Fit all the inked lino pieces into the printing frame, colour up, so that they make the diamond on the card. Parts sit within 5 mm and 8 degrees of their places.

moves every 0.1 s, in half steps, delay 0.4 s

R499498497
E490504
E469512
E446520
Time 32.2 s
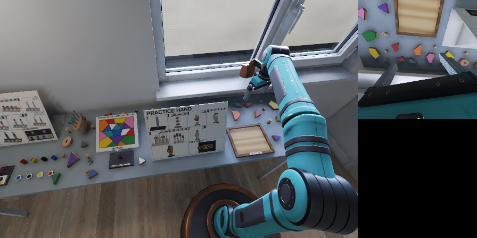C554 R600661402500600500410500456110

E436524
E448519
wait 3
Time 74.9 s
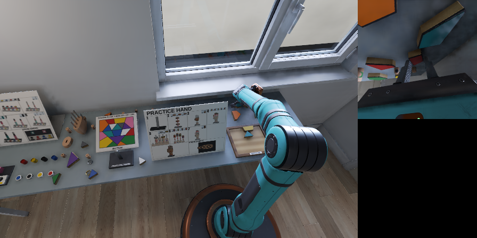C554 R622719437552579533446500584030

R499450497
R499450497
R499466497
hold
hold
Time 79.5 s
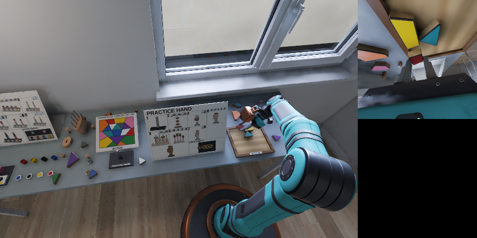C554 R593711384439579491514500401030

R498518498
R500520500
R502516500
R502510500
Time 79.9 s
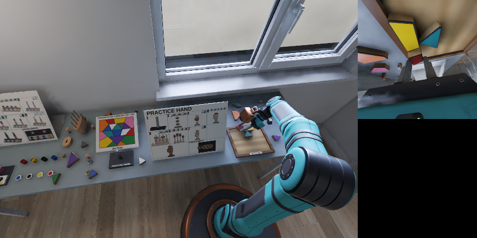C554 R593714384439579491514500401030

hold
hold
hold
R498498498500500500509
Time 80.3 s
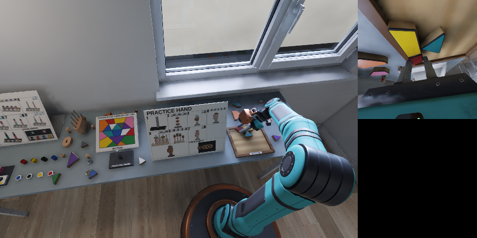C554 R593717385439579491514500401030

hold
hold
hold
R500494498
R500480498
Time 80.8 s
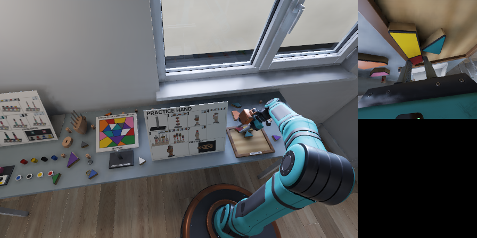C554 R593717385439579491514500401039

R500468498
R498468498
hold
hold
hold
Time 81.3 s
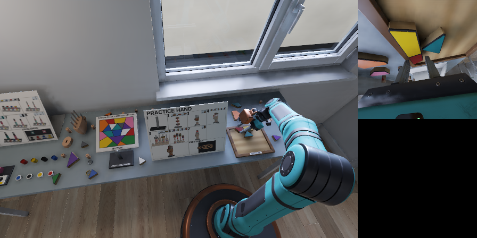C554 R593716385439579491514500401039

hold
R501496508501514494500
R501492518502532486527
R502490533501552478500
R503488540498568472500
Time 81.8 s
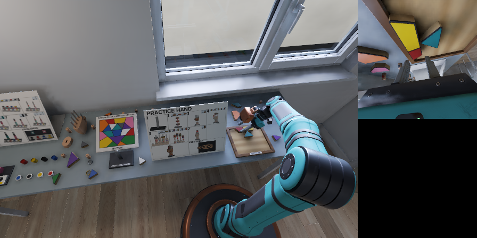C554 R593713385439579491514500401039

R506486548494578468500
R507486554491586467500
R508486556488590466500
R506492557484590467500
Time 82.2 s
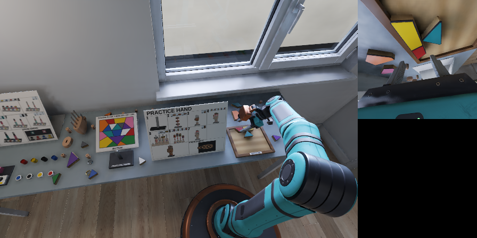C554 R594712389447585505490499400066

R505498558480590470500
R507504559476590473500
R507508558473588476500
R506510552471584481500
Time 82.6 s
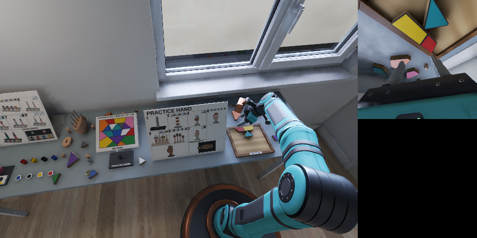C554 R595710398471594518443498418066

R504508545475572487500
R504506537478560490500
R503504527483544494500
R502502517488532497500
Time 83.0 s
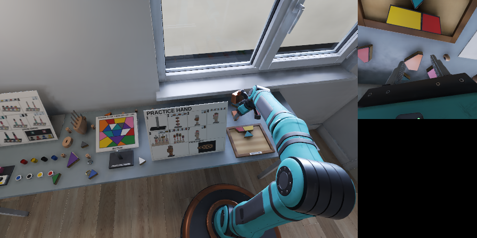C554 R596712407491599513412499452066

R501500508494518499500
R500498502
hold
hold
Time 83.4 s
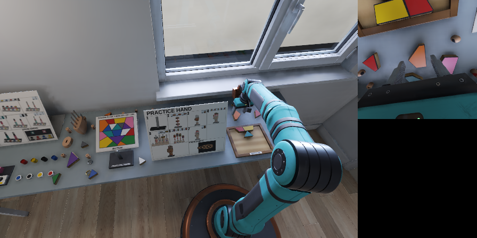C554 R597713414499600502401500484066

R500510500
R500522500
R500530500
R500526498
R500518496
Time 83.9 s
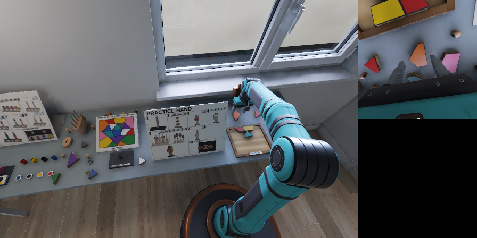C554 R597713415500600500401500490066

hold
R498502498
hold
R498498498500502500483
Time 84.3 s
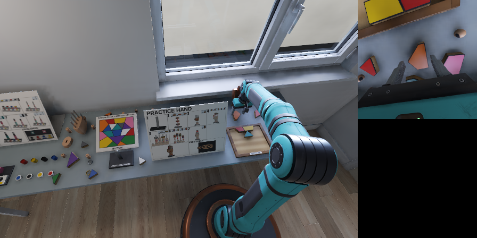C554 R597718415500600500401500490066

hold
R500498498
hold
R500496498
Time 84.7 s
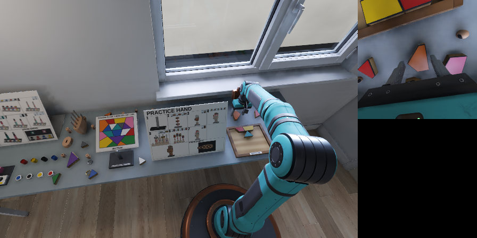C554 R597719415500600500401500490066

R500488498
R500476498
R498458498
R498448498
R498458498
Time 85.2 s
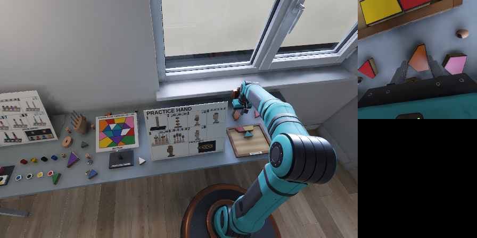C554 R597719415500600500400500490052

R500474498
hold
hold
hold
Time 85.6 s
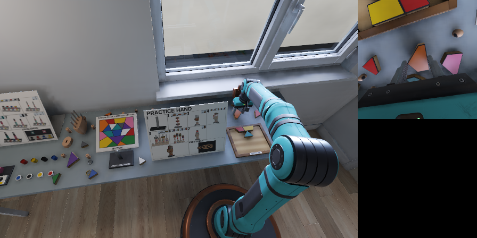C554 R597713415500600500400500490052

R492490475
R485482450
R476474415500498498500
R470472395500496498500
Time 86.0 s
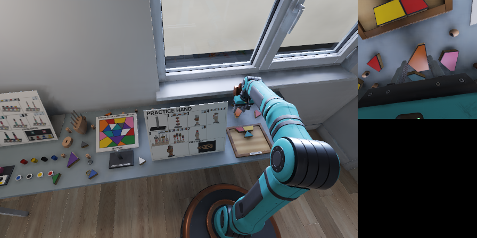C554 R597711415500600500400500490052

R466484378500496500500
R465498376500496500500
R468512388500496500500
R473518406500496500500
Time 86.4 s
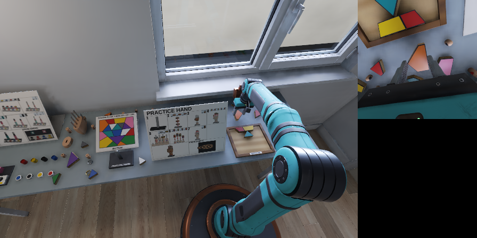C554 R595709406500600500401500490052

R480520431
R486516452
R494510473
hold
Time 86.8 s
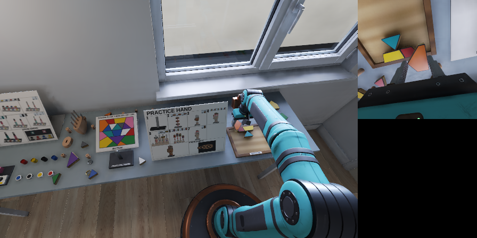C554 R588709385501600500401501487052

R499498496500498500500
hold
hold
R500502498
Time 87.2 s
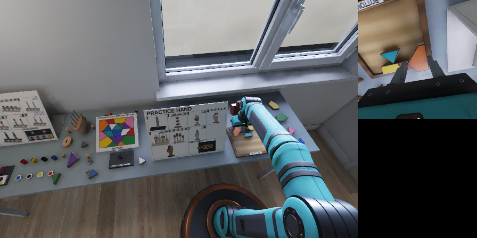C554 R587712379500600500401500487052

R500506500
R500510500
R500512500
R500516498
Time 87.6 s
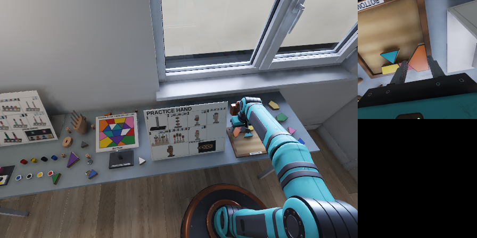C554 R587712379500600500401500486052

R500518498
R498514500
R497510504
hold
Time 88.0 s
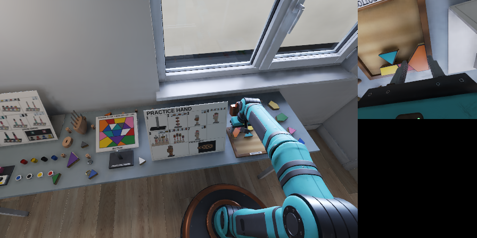C554 R587714379500600500401500486052

hold
hold
hold
R498498498500500500509
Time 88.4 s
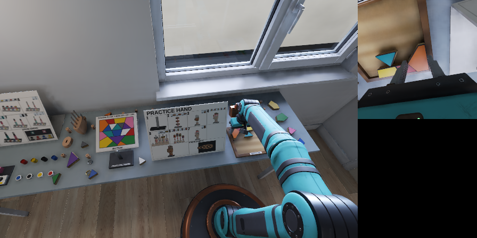C554 R586716379500600500401500486052

hold
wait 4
R500492498
R500484498
R500480498
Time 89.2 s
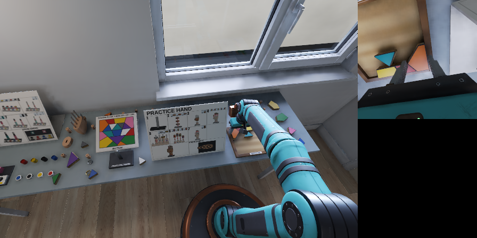C554 R586717379500600500401500486061

hold
hold
hold
hold
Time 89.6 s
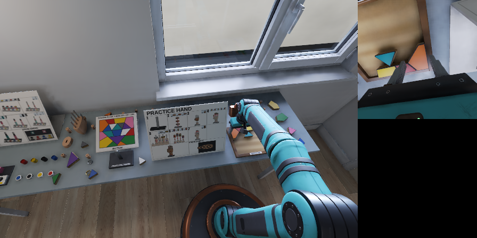C554 R586715379500600500401500486061

R518492501500488500500
R540486502500476500497
R570480503500458500507
R589478504500448500500
R604480505500436500500
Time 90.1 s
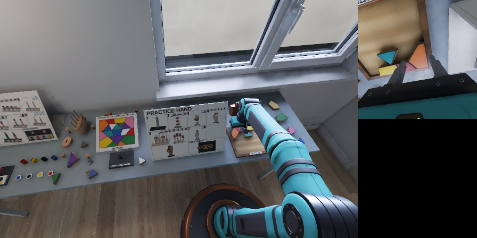C554 R586714379500600500401500486061

R612486506500430500500
R618492506500426500500
R620496507501426498500
R619498505500424497500
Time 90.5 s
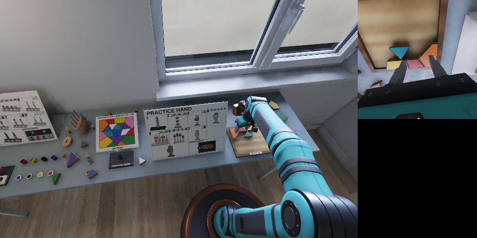C554 R596712380500600500406500466058

R618498507500424497500
R617498506499424498500
R617498506499424498500
R617498505499422498500
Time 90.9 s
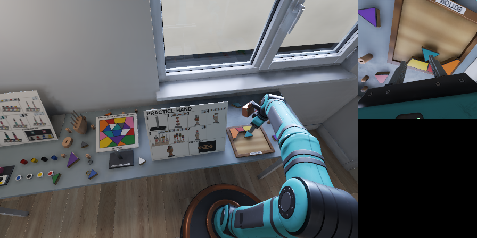C554 R617710382499600501431500427058

R615498505499422498500
R615498506500422498500
R614500507500422498500
R610504506500424498500
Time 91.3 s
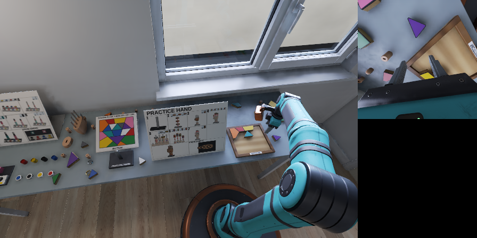C554 R635710383499600500465500407058

R602510506500428498500
R589512505500438498500
R575510503501448498500
R554508502501462498500
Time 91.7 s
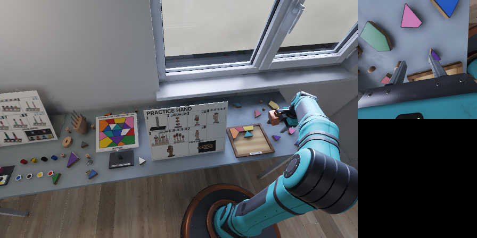C554 R657711384499600500516500401058

R538504502501472498500
hold
R510500499
R501498498500498500500
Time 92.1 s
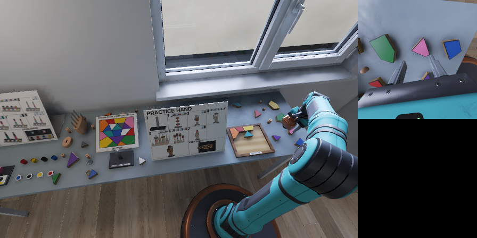C554 R672713385499600500549500413058

hold
hold
R500510497
R501524496
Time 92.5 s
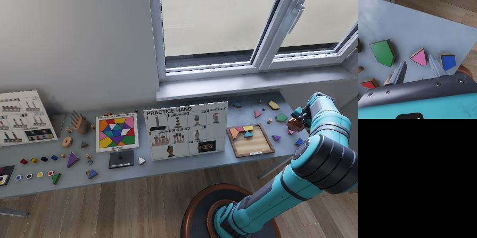C554 R675713386500600500557500418058

R501532496
R500530497
R498520499
hold
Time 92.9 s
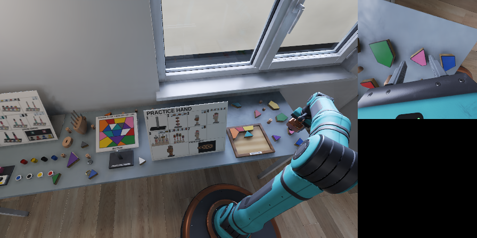C554 R675714386500600500558500418058

R500504497
hold
R500498497500500500482
hold
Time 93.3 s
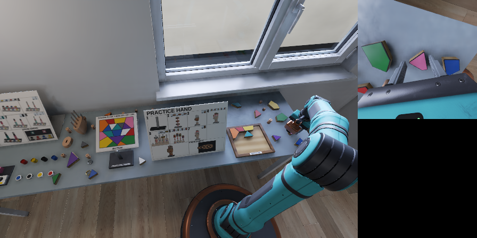C554 R675720386500600500558500418058

hold
hold
R500492497
R500484497
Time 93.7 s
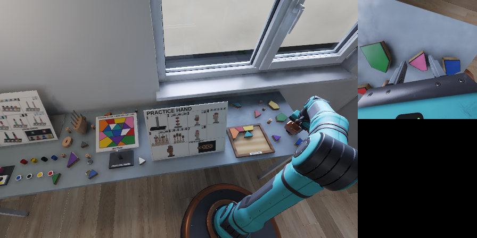C554 R675720385500600500558500418043

R500468497
R498452499
R498450499
R500464500
hold
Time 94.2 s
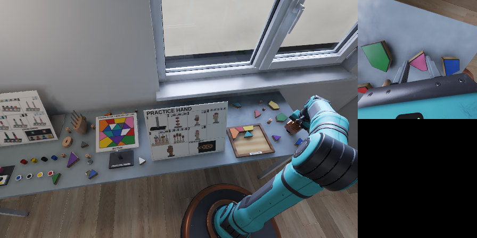C554 R675719385500600500558500418043

hold
hold
hold
R483490493500514500500
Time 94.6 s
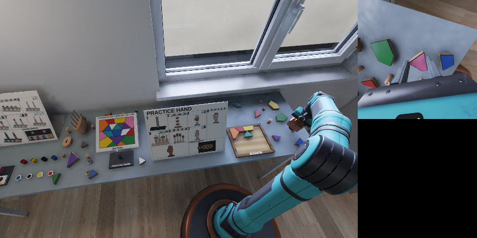C554 R675712386500600500558500418043

R462484488500528500500
R436474480500546500500
R419470476500558500500
R406472473500568500500
R396478470500574500500
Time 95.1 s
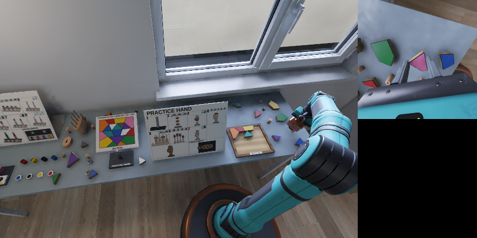C554 R674712385500600500555500416043

R391486467500578500500
R386492467500580500500
R386496467502580500500
R386498468502578502500
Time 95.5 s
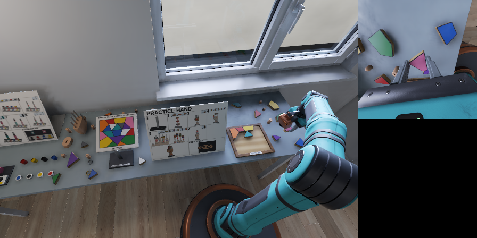C554 R661707382500600500523500403043

R387498467502578502500
R385498465501576502500
R383498465501576502500
R382496466501576502500
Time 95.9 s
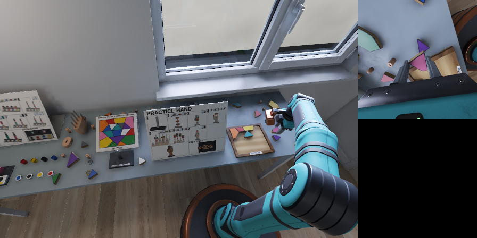C554 R639706376501600500471500404043

R382498467501576502500
R381500465501574501500
R384506465500572503500
R390512470501566503500
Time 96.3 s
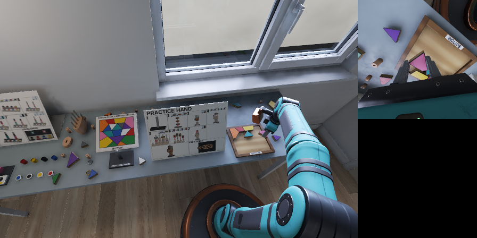C554 R622706371501600500437500422043

R403520472499558502500
R420522479500546500500
R442522483500534500500
R462518488501522502500
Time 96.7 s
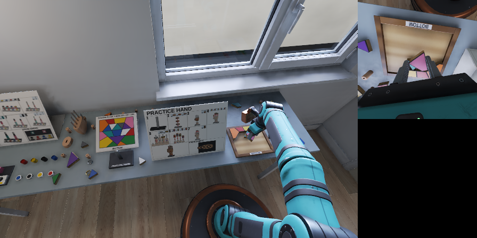C554 R600707365500600500408500461043

R479512492502512502500
hold
hold
R500498500
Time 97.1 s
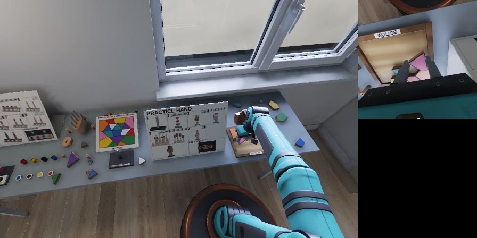C554 R589711362501600500401501483043

hold
hold
hold
hold
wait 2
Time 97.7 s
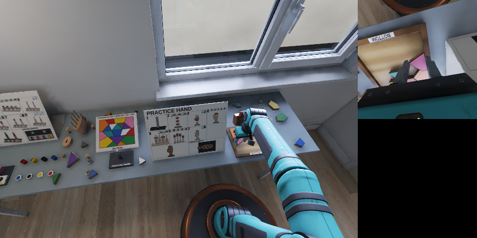C554 R588712362500600500401500485043

R500502498
R500508498
R500512498
R500514498
R500518498
R500520498
R500520498
R498516500
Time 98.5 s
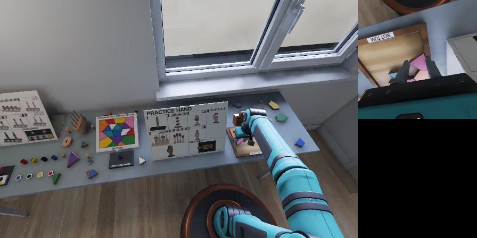C554 R588714362500600500401500485043

R498510500
hold
hold
hold
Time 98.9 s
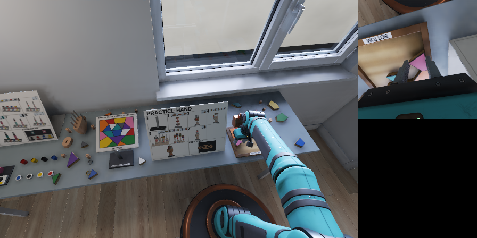C554 R588717362500600500401500485043

R500498498500500500509
hold
hold
hold
